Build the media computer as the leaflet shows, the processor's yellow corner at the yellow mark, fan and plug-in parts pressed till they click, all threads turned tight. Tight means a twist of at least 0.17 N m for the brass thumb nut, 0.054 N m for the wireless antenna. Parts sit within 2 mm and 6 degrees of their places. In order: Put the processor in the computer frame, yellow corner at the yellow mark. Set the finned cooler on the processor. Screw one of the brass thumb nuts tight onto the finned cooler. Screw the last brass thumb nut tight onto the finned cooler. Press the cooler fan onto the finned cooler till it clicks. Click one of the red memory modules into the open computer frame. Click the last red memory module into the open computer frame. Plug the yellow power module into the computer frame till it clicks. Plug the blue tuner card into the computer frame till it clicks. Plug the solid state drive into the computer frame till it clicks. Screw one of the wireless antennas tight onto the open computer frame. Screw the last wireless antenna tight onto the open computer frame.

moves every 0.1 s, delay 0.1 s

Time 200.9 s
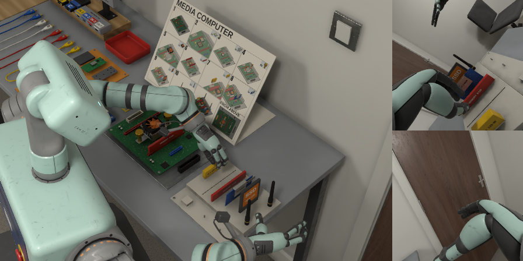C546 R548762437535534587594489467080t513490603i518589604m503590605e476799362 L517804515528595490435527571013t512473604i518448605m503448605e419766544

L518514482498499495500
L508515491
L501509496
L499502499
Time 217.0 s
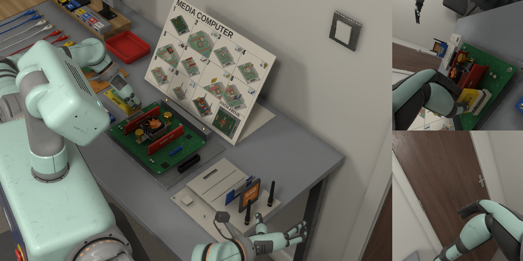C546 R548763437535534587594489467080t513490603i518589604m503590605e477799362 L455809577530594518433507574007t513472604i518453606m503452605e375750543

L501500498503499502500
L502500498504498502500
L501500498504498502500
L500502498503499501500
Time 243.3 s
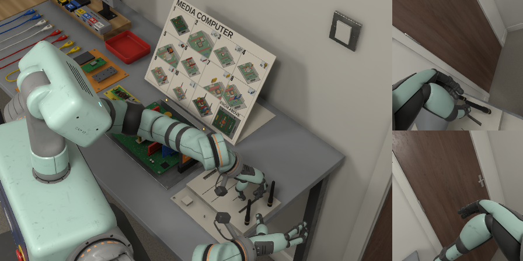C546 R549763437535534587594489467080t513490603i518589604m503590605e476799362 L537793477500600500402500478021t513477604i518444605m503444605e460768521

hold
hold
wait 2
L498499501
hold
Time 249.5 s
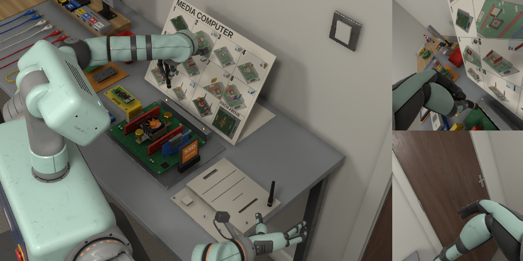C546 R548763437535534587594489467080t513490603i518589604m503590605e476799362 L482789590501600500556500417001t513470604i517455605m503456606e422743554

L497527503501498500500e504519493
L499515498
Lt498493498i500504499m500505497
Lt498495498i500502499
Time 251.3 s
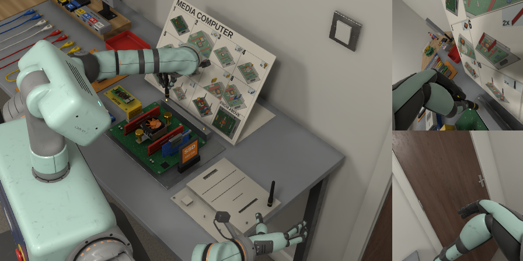C546 R548763437535535587594489467080t513490603i518589604m503590605e476799362 L481802593494600501561505421002t513470604i517455605m503456605e427751551

hold
L499498499
hold
L499501499
L499503499
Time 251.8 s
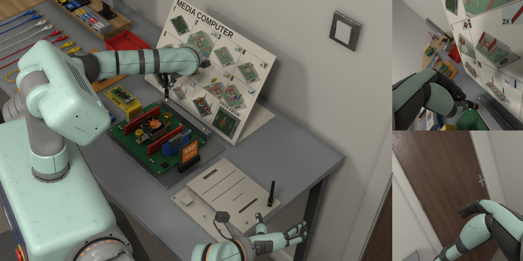C546 R548763437535534587594489467080t513490603i518589604m503590605e476799362 L481802593493600501561505421002t513470604i517455605m503456605e427751551

L499503499501500500500
L499503499
L499504498
L500504498
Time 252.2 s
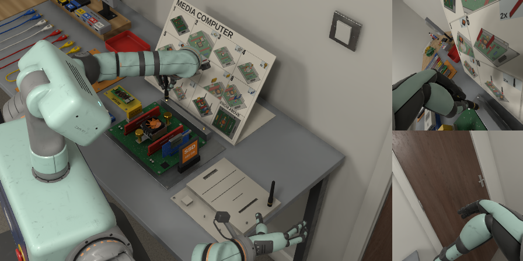C546 R548763437535534587594489467080t513490603i518589604m503590605e476799362 L481804593493600502561506421002t513470604i517455605m503456605e427752551

hold
hold
L498499497498523496500t499492498i500504499m501505498
L498499496497546493500t499490497i500505498m501506497
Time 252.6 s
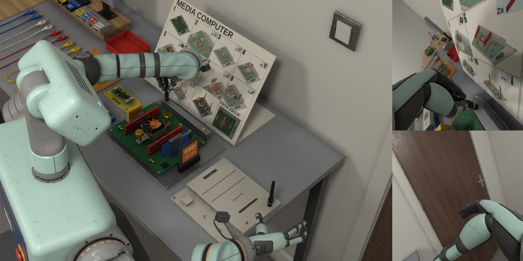C546 R548763437535534587594489467080t513490603i518589604m503590605e476799362 L481805593493600502561506421002t513470604i518455605m503455605e428753550

L497498496497555495500
L497499497498557498500i499506498
L498499497499557499500t498492497
L498499497500556500500
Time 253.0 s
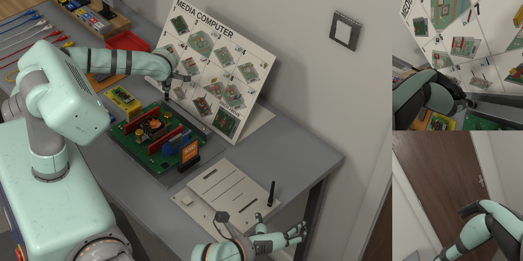C546 R548762437535534587594489467080t513490603i518589604m503590605e476799362 L481805592500600500490500401001t514468603i518454605m504455605e406747554

L498499498500552500500
L497499498499549500500
L497499498500546500500
L498499500501543499500
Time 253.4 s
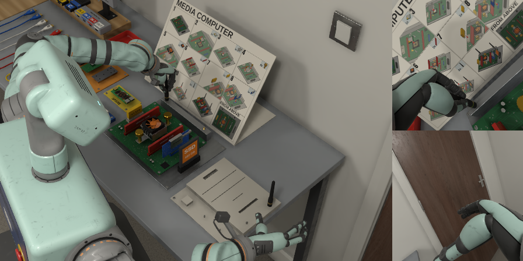C546 R548763437535534587594489467080t513490603i518589604m503590605e476799362 L480805592499600500428499431001t514468603i518454605m503455606e396738554

L498499500500543499500e508520498
L498498501500548500500
L498499501500554500500
L499499501500556500500
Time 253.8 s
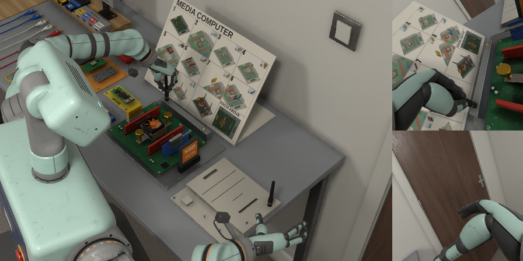C546 R548763437535534587594489467080t513490603i518589604m503590605e476799362 L480805592499600500400499491001t514468603i518454606m503455606e400744554

L499499501500552500500t498495498i500506497m500506497
L499498500500532500500t499498499i500502499m500502499
L499498499500507500500t500501500i500499500m500499500
L499499500500478501500t500501500m500498500
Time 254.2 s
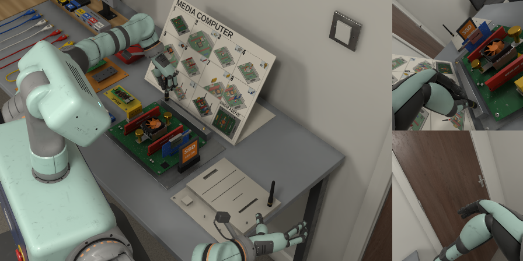C546 R549763437535535587594489467080t513490603i518589604m503590605e476799362 L480805592500600500423500564001t514468603i518453605m503455605e421748553

L498499499500456501500t500502500i499498500m500497500
L498498498501447500500t500502500i499498500m500497500
L499497498501446499500t500503500i499497500m500496500
L500498498501449499500t500501500
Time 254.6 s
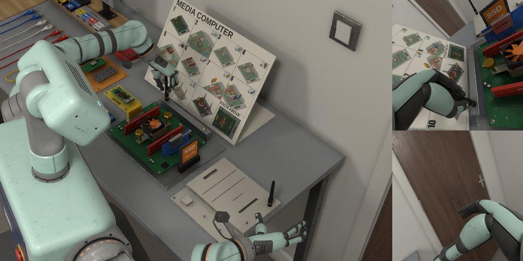C546 R548762437535534587594488467080t513490603i518589604m503590605e476799362 L479806593498600500401498516007t514471603i518449606m503452606e403746553

L501498497500454499500t500499500i500500499
L502498496500456498500e495491501
L501498497500454499500e500509498
L501497499501452499500i500499500
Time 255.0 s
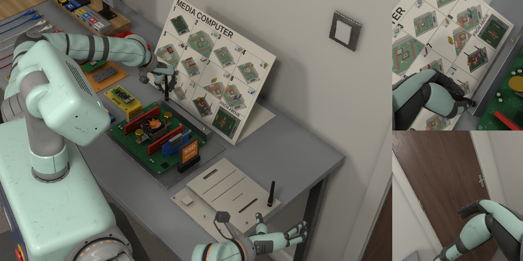C546 R548763437535535587594489467080t513490603i518589604m503590605e477799362 L480806592498600500411498454010t514471603i518448606m503449606e396738554

L501497500501448499500
L501497500501445500500t500501500m500499500
L501497500501445501500t499502501m500498500
L501498499501445501500t499499501i500504500m500505500
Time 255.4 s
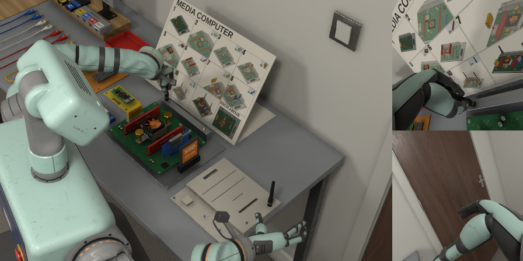C546 R548762437535534587594489467080t513490603i518589604m503590605e476799362 L480806592500600499477499403010t514471603i518447605m503449606e403746553

L501498499501445501500t499498501i500505500
L501498499500452501500t499496500i500505500m500506499
L500498498500473501500t499495500i500506500m500506499
L499498498500491501500t500497500m500501500
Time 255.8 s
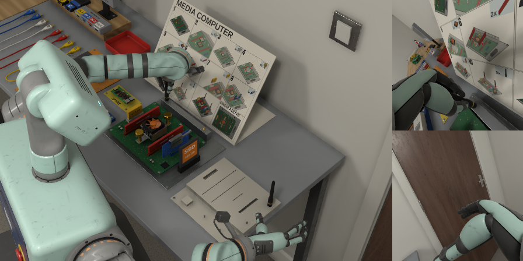C546 R548763437535535587594489467080t513490603i518589604m503590605e476799362 L481805592501600500553500415005t513470605i518451606m503453606e421755550

L499498498t501496499i500503499m501502499
L499499498500499500500t501492497i499505497m501503498
L500499498500498500500
L500498498500506500500
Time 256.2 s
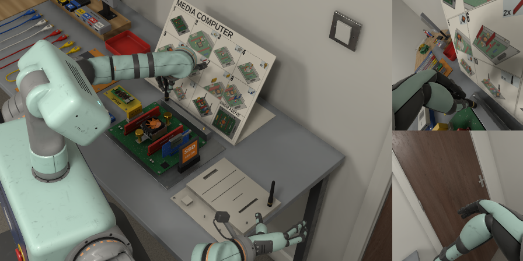C546 R548762437535534587594489467080t513490603i518589604m503590605e476799362 L481805592500600500560500420003t513468605i518452606m503454606e424755550

L499498498500527500500
L498498498500546500500i500506498e459485509
L498498498500554500500t500492497i500507498
L498498498500556500500t500491496i500508497
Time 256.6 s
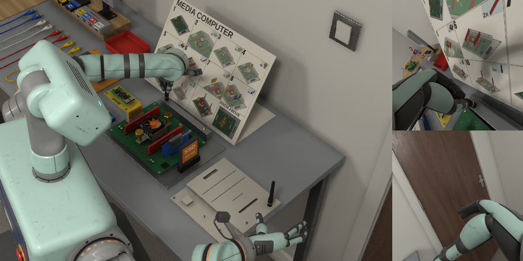C546 R548763437535534587594489467080t513490603i518589604m503590605e476799362 L481805592500600500527500404002t514468604i517452605m503454605e414752552

L498498498500556500500t499490496m500504498
L498498499499555500500
L498498499499551500500i499508497
L498498499500548499500
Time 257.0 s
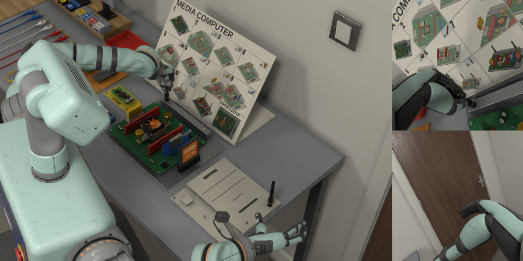C546 R548762437535534587594489467080t513490603i518589604m503590605e476799362 L480806592499600500446499416001t514467604i518452605m503454605e398743554

L499498500500546499500
L499498501500544500500
L499497501500545500500
L499498501499550500500
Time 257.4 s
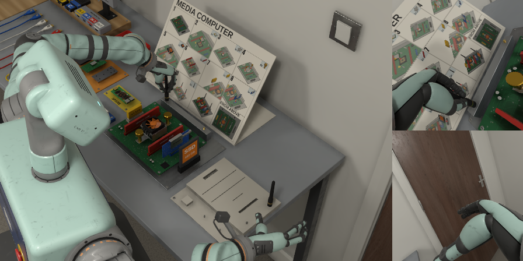C546 R548763437535534587594489467080t513490603i518589604m503590605e476799362 L480806592499600500404499470000t514466604i518453605m503454605e396739554

L500498501499554499500
L500498501499556499500
L500497500500548499500
L501497499500526500500
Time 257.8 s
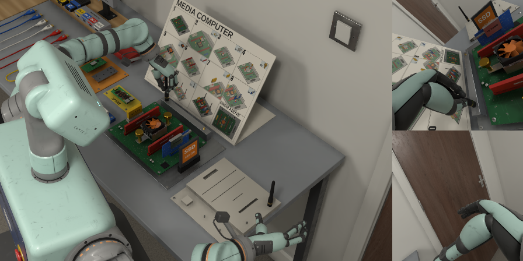C546 R548762437535534587594489467080t513490603i518589604m503590605e477799362 L479806593500600500412500547000t514466604i518452605m503454605e413748553

hold
hold
hold
L500497498500499500500t499495498i499505498m500502499
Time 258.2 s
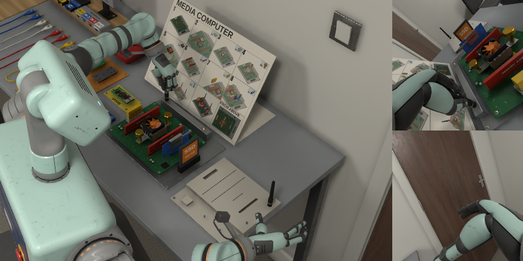C546 R548762437535534587594489467080t513490603i518589604m503590605e476799362 L480806593500600500425500566000t514467604i518452605m503455605e423748553

L500497498500494500500t500499500i500501500m500501500
L499498499500475500500t500501500i500499500m500499500
L499498498500456500500t500501500i500498500m500498500
L499498498500447500500t500501500i500498500m500497500
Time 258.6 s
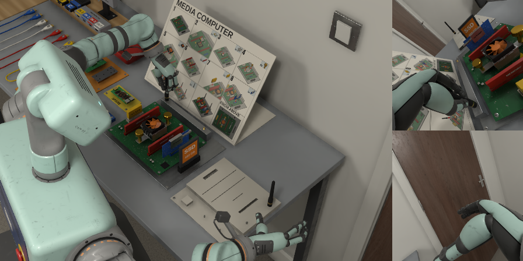C546 R549763437535534587594489467080t513490603i518589604m503590605e476799362 L480806593499600500415499552003t514468604i519451606m503454605e415748553

L499498498501446500500t500502500i500498500m500497500
L500498498501451499500i500497500m500497500
L501498497500456498500t500502500
L501499496500457499500
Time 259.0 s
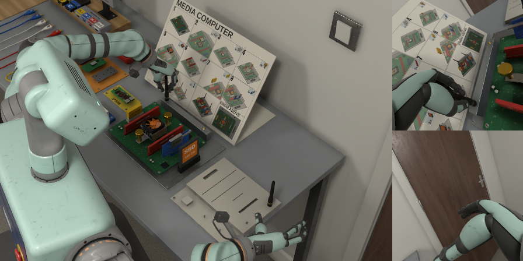C546 R548762437535534587594489467080t513490603i518589604m503590605e476799362 L479806592498600501403498478008t514470604i519448606m503451605e397741554

L501498497500455499500t500502500i499500500m500498500e500506499
L501497499501452499500t499502500
L500497500501448499500m500498500
L501497500501446500500
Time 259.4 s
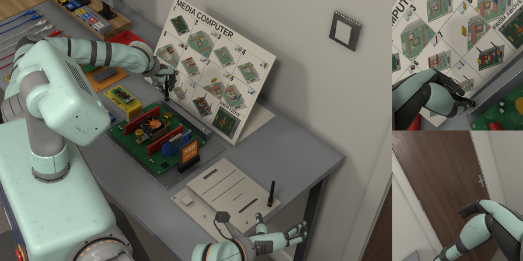C546 R548763437535535587594489467080t513490603i518589604m503590605e477799362 L480806591499600499438499421012t514472604i518447606m503448605e397741554

L501498500501445500500
L501498500501445501500t499498500i500504500m501504500
L500498500500445501500t499496500i500506500m501505500
L500498499500450501500i500506500m500505500
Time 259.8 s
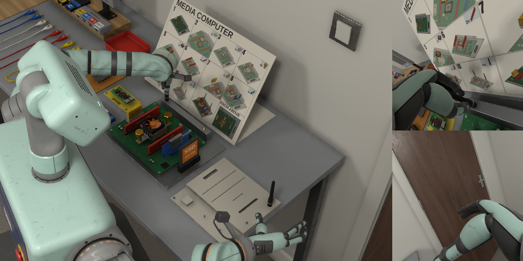C546 R548763437535535587594489467080t513490603i518589604m503590605e477799362 L480805592501600500516500401012t513472604i518448606m503448605e411751553

L500498498500470501500t500496501i500507500m500505500
L500498497500489501500t501500500i500501499m500505500
L499498498500497501500t501498499i500504498m500501499
L499499498t501493497i499507497m500502498
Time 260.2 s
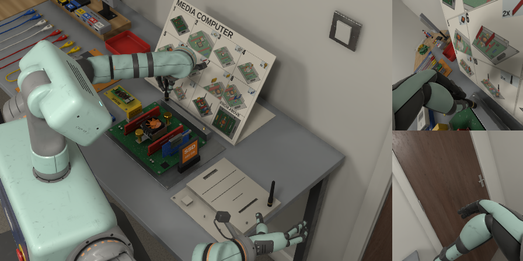C546 R549763437535535587594489467080t513490603i518589604m503590605e476799362 L481805592501600500559500419004t512469605i518452607m503452606e423755550

L500499498500499501500t501489496i499510497m500503498
L500498498500504500500t500491497i499508497m500502499
L499498497499525500500t501491497i499508497m500503499
L498498497499545500500t501492497e460487508
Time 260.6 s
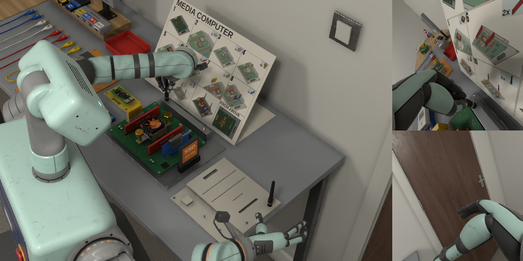C546 R548763437535535587594489467080t513490603i518589604m503590605e476799362 L481805592500600501558500419002t513468604i518454606m503453605e423755550

L497498498500554500500t501492497m501503498
L497498498500556500500t500491497i499509496m501503498
L498498498500556500500
L498498498500555500500
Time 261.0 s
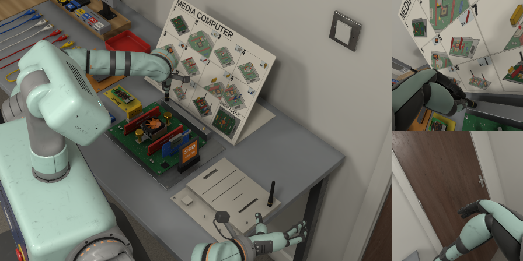C546 R548762437535534587594489467080t513490603i518589604m503590605e476799362 L481806592500600500487500401002t513468604i518453606m504454605e405748553

L498498498500552500500
L497499499499548500500
L498498500499546500500
L498498501500544499500
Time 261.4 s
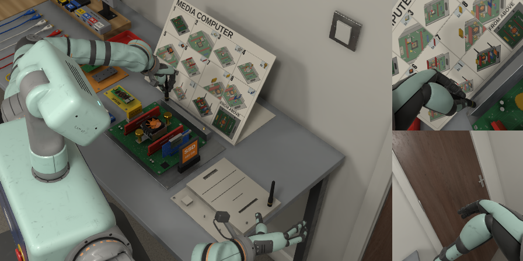C546 R548762437535534587594489467080t513490603i518589604m503590605e477799362 L480806592499600500426499432001t513467604i518453605m503452605e395739554

L498498501500545499500
L498498501500550500500
L499498501500554499500
L500498501499556499500
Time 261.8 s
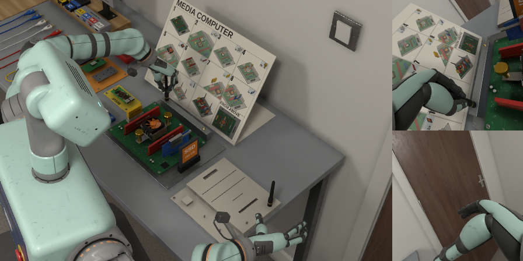C546 R548763437535534587594489467080t513490603i518589604m503590605e477799362 L480806592499600500400499505002t513467604i518453605m504452605e400745554

L500498501500549500500t500495498i500506498m500503499
L500498500500527500500t500499500i500501500m500501500
L500498499500500500500t500501500i500499500m500499500
L499498499500473500500t499501500i499499500m500498500
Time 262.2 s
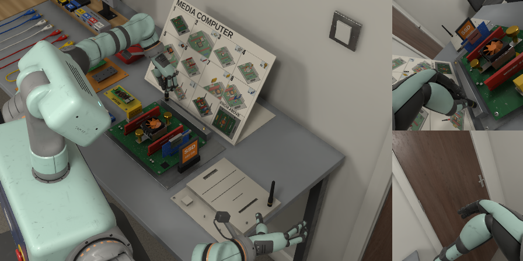C546 R549763437535535587594489467080t513490603i518589604m503590605e477799362 L480806593500600500424500564002t513468604i518452606m503453605e421748553

L498498499500454500500t499502500i499498500m500497500
L498498498501446500500t500502500i500498500m500496500e446484500
L500498498501446500500t500502500i500498499
L501498497500451499500
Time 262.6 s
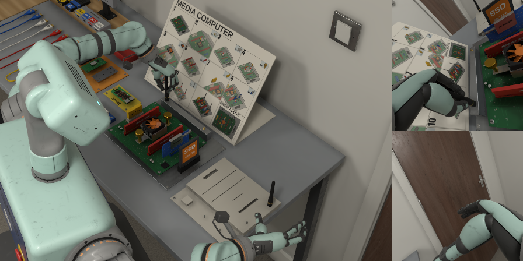C546 R548762437535534587594488467080t513490603i518589604m503590605e476799362 L479806593498600501401498512008t513470604i518449606m503450605e402745554

L501498497500456498500
L501498497500457499500e495496500
L501498498500455499500t500501500
L501497500501451499500t500502500
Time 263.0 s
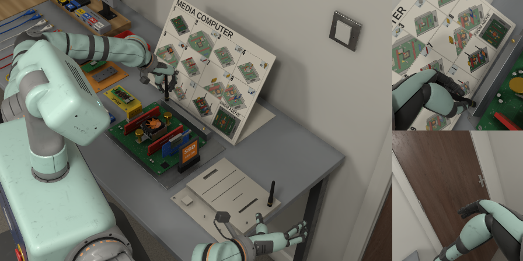C546 R548763437535535587594489467080t513490603i518589604m503590605e476799362 L480806591498600500416498445011t513471604i518448605m503448605e396738554

L501497500501448499500
L501497499501446500500
L500498500501445500500t500501500
L500498500501444501500t500497500i500504500m500504500
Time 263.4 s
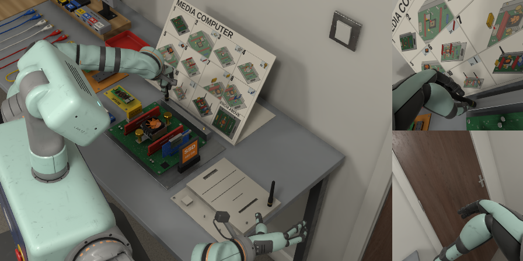C546 R548762437535535587594489467080t513490603i518589604m503590605e477799362 L480806592501600499478499402012t513473604i518448605m503448605e403746554

L501498499500445501500
L501498498500454501500t500496500i500505500m500505500
L500498498500475502500t500497500i500505500m500505500
L499498498500492501500t500497500i499500500m500499500
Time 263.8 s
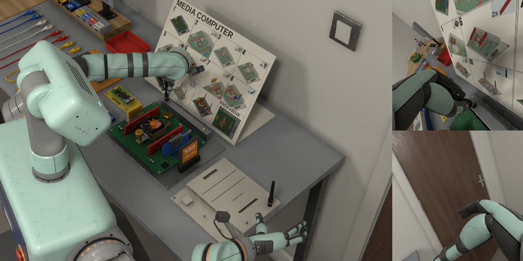C546 R549763437535535587594489467080t513490603i518589604m503590605e477799362 L481805592501600500554499416006t513470604i518451606m503451605e421754551

Lt500497501i500499500
Lt500498499i500505498m500502499
Lt501494497i500509497m500505498
Lt500497498i499507498m500504499
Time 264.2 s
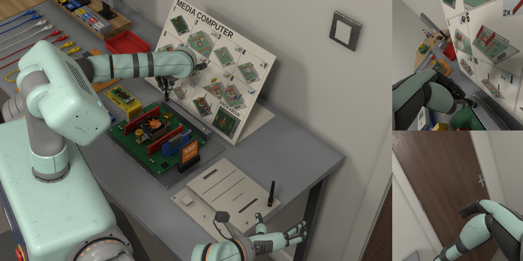C546 R548762437535534587594489467080t513490603i518589604m503590605e476799362 L481805592501600500559500420005t513468605i518451606m503451605e423754550

L499499498500508500500t500495498i499507498
L499498498500528500500t500493498i499507498
L499498498500546500500t501492497i499508497m500502499
L498498498500554500500t501491497i499508497
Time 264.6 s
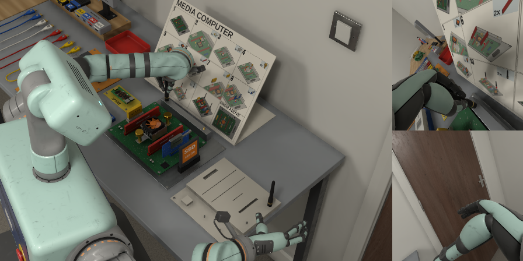C546 R549763437535535587594489467080t513490603i518589604m503590605e477799362 L481806592500600500543500410002t513468604i518453606m503454605e418753551

L498499498500556500500t501490497i499509497m500503499
L498499498500556500500
L498498498500554500500i499509496
L498499499499551500500t500491497i499510496
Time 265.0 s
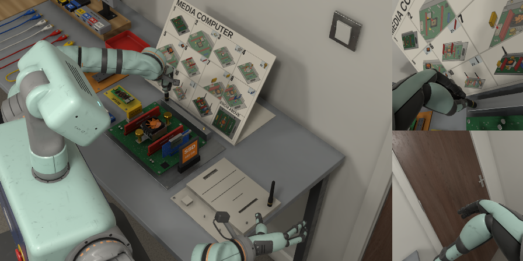C546 R548762437535534587594489467080t513490603i518589604m503590605e477799362 L480806592500600500473500404001t513467604i518453606m503454605e400745553

L498499499499548500500
L498498500500545499500
L498498501500544499500
L498498501500546500500
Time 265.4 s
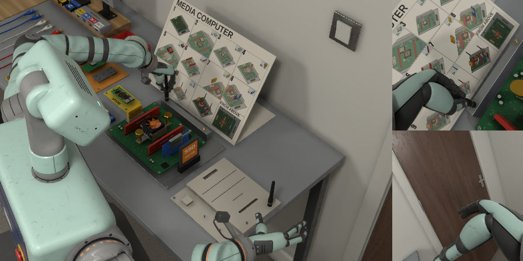C546 R548763437535534587594489467080t513490603i518589604m503590605e477799362 L480806592499600500410499457001t513467604i518453606m503454605e395739554

L499498501500551500500
L499499501499554499500
L500499501499556499500
L500498500500545500500t499496498i500506498m501502499
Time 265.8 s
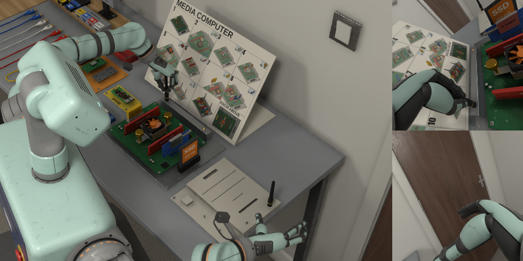C546 R548763437535534587594489467080t513490603i518589604m503590605e477799362 L479806592500600500404500529000t514467604i518453606m503454605e406748553

L500498499500523500500t499500500i500501500m500501500
L500498499500495500500t500501500i500499500m500499500
L499498499501468501500t500501500i499498500m500498500
L498498498500451500500t500501500i499498500m500497500e442492501
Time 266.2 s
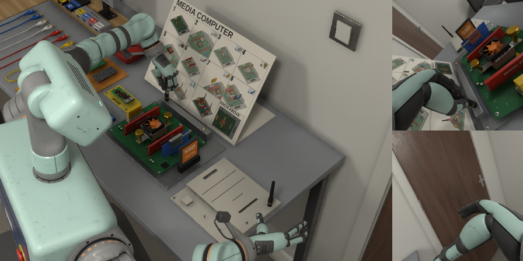C546 R549763437535535587594489467080t513490603i518589604m503590605e477799362 L480806593500600500420500560003t514468604i518452606m503454605e419749553

L499498498500445499500t500502500i500498500m500497500
L500498498500447500500t500503500i500497499m499495500
L501498497500453499500
L501498497500457499500m500498500
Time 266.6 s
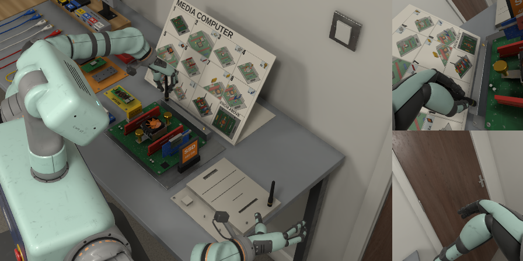C546 R548762437535534587594488467080t513490603i518589604m503590605e476799362 L479806592498600500400498497008t514470604i518448606m503451605e398741554

L501498497500457499500m500499500e496500499
L501498498501454499500t499501500m501500500
L500498500501450499500t499502500i500501500
L500497500501447499500
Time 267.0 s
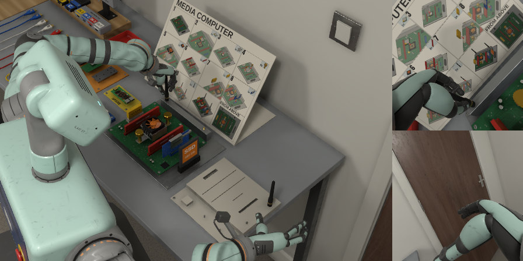C546 R548763437535534587594489467080t513490603i518589604m503590605e477799362 L480806591499600499430499429012t514472604i518446605m502448605e396739554

L501497500501445500500m500499500
L501498500501444501500
L501498499501445501500t500497500i500505500m500504500
L501498499500445501500
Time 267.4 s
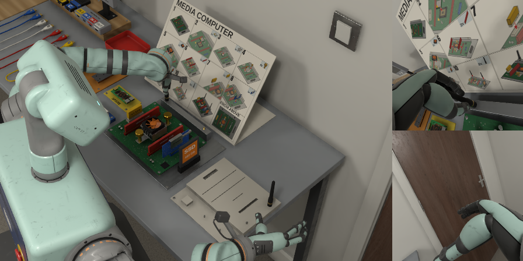C546 R548763437535535587594489467080t513490603i518589604m503590605e476799362 L480806592501600499493499400013t513473604i518447605m503448605e408749553

L500498499500457501500t500497500i500505500m500505500
L500498498500479502500t500497500i500506500m500505500
Lt500497500i500500499m500505500
L499498498500499500500t500497500i500500499m501500500
